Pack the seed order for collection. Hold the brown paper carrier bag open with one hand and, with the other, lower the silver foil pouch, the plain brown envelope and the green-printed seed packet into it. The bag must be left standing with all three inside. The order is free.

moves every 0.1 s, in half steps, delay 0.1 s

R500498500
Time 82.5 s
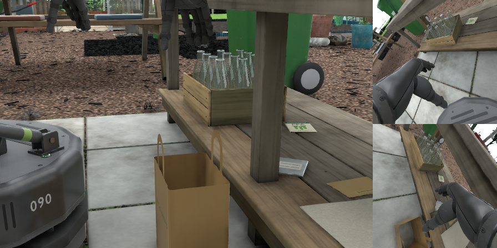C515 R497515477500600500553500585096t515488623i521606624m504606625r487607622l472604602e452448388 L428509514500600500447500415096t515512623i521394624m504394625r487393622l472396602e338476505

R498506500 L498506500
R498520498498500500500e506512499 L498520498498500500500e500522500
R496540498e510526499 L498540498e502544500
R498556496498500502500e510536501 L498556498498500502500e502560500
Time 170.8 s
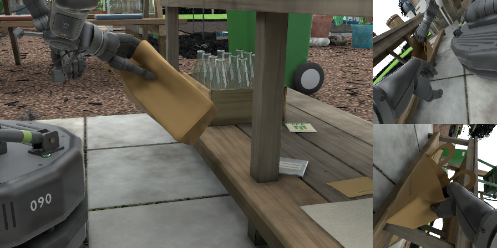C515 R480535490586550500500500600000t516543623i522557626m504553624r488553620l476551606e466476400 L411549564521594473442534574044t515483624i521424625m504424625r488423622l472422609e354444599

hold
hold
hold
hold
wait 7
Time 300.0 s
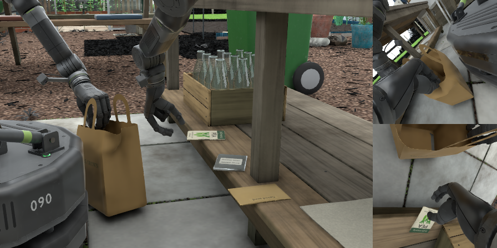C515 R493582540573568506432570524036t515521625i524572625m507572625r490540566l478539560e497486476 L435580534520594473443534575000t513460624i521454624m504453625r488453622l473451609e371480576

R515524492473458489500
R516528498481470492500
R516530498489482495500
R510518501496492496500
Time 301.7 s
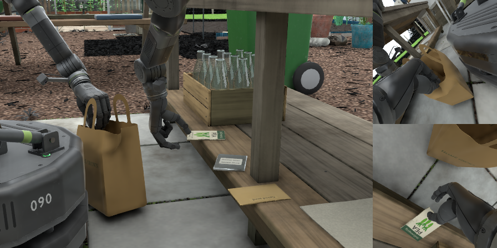C515 R497590539575564517438577486036t515521625i524572625m506572625r490540566l478539560e492487484 L435580534520594473443534575000t513460624i521454624m505453625r488453622l473451609e371480576

Re473528473
Re473526475
Re469526477
Re468524479
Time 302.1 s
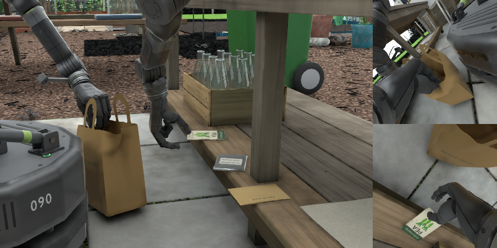C515 R497590539575564517437577486036t515521625i524572625m506572625r490540566l478539560e488491479 L435580534521594473444534575000t513460624i521454624m505453625r488453622l473451609e371480576

Re466522482
Re464522484
hold
Re485508496
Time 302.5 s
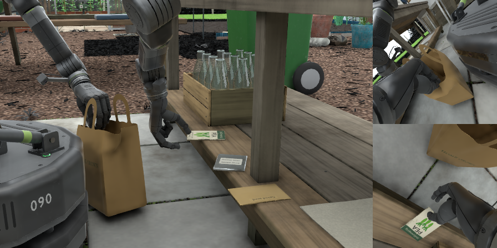C515 R497590539575564517437577486036t515521625i524572625m506572625r490540566l478539560e482496475 L435580534521594473444534575000t513460624i521454624m505453625r488453622l473451609e371480576

hold
hold
hold
R511498505t500504500i500497500m500498500
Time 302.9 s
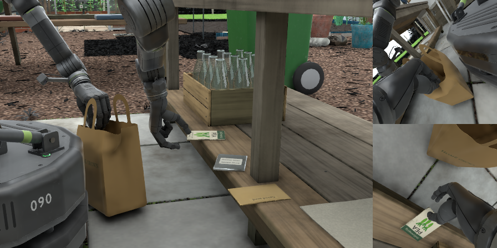C515 R497590539575564517437577486036t515521625i524572625m506572625r490540566l478539560e480497474 L435580534521594473444534575000t513460624i521454624m504453625r488453622l473451609e371480576

R523498509t500506500i500495500m500496500
R532498513t500506500i500495500m500496500
R532498513t500505500i500495500m500496500
R527498511t500505500i500495500m500496500
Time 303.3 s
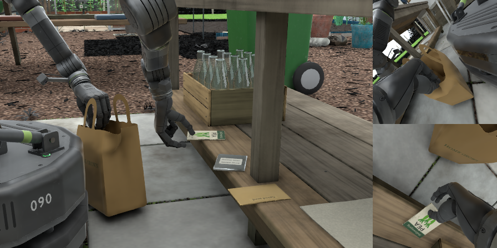C515 R501590541575564517438577486026t515527625i524568625m506568625r490540566l478539560e481496476 L435580534521594473444534575000t513460624i521454624m505453625r488453622l473451609e371480576

R521498510t500505500i500495500m500496500
R513496505t500505500i500495500m500496500
R506496501t500505500i500495500m500496500
Rt500505500i500495500m500496500
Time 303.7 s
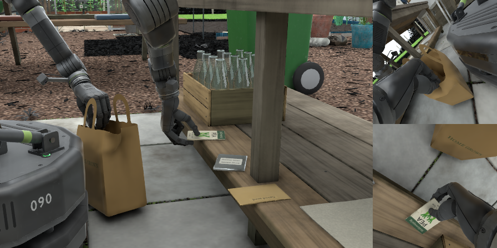C515 R505590542575564517438577486016t515532625i524562626m506564625r490540566l478539560e481495479 L435580534521594473444534575000t513460624i521454624m505453625r488453622l473451609e371480576

Rt500505500i500494500m500496500
Rt500505500i500494500m500496500
Rt500505500i500494500m500495501
Rt499506499i500494499m500495500
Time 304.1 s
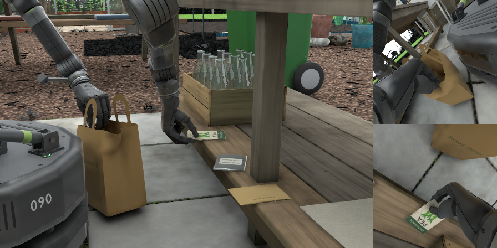C515 R505590542575564517438577486003t516538625i524555626m506558625r490540566l478539560e481495479 L435580534521594473444534575000t513460624i521454624m505453625r488453622l473451609e371480576

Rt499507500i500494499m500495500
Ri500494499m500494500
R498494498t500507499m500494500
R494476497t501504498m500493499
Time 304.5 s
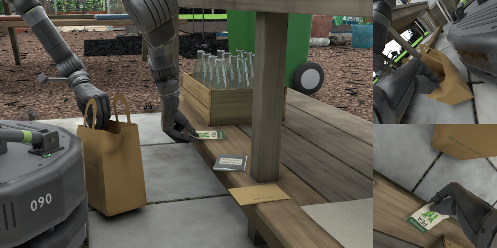C515 R505590542575564517438577486000t514539626i525551626m506554627r490540566l478539560e481495479 L435580534521594473443534575000t513460624i521454624m504453625r488453622l473451609e371480576

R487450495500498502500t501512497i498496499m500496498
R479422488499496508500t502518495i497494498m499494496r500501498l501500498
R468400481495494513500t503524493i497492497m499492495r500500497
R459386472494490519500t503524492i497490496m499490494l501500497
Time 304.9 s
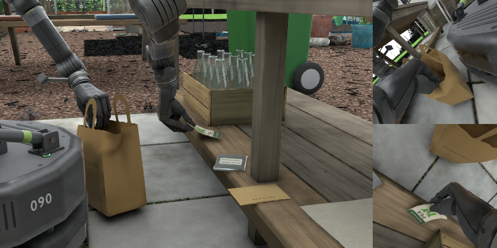C515 R502579541572567518435574484000t513539626i524551626m506553627r490540565l479539559e485494473 L435580534521594473444534575000t513460624i521454624m504453625r488453622l473451609e371480576

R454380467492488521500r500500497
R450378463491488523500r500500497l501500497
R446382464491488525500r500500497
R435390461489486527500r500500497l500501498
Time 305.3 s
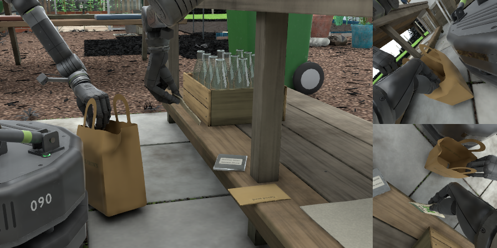C515 R492556534560578520426563475000t515540626i526551626m507553626r490540561l479539556e494490462 L435580534521594473443534575000t513460624i521454624m505453625r488453622l473451609e371480576

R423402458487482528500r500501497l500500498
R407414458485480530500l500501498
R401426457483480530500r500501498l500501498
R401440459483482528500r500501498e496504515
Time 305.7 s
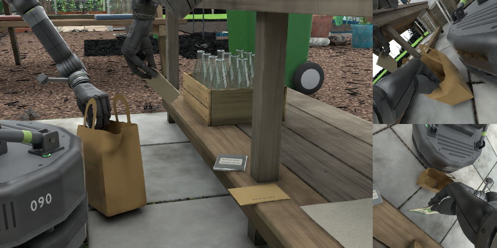C515 R475538526541589519420545461000t509542625i524547625m508557628r490540558l479540553e498487458 L435580534520594473443534575000t513460624i521454624m505453625r488453622l473451609e371480576

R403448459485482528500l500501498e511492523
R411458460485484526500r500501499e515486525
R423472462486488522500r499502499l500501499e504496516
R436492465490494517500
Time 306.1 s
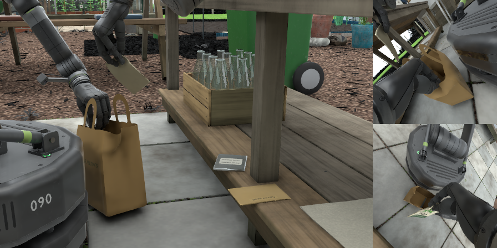C515 R456529518522596514419526448000t509543625i524547625m508558629r490542556l478541551e500486461 L435580534520594473443534575000t513460624i521454624m504453625r488453622l473451609e371480576

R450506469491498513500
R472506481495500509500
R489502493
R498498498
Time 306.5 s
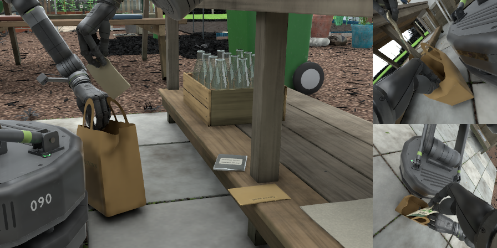C515 R448530513514598510418517445000t509543625i524547625m508558629r490543556l478542551e498488460 L435580534520594473444534575000t513460624i521454624m504453625r488453622l473451609e371480576

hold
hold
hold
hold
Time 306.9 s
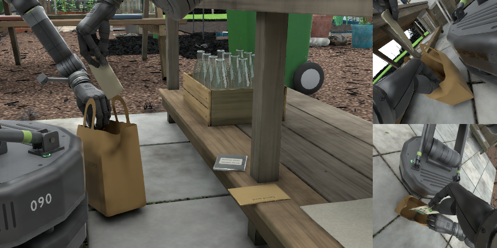C515 R448530513514599510418517445000t509543625i524546624m508558629r490543556l478542551e497488460 L435580534520594473443534575000t513460624i521454624m505453625r488453622l473451609e371480576

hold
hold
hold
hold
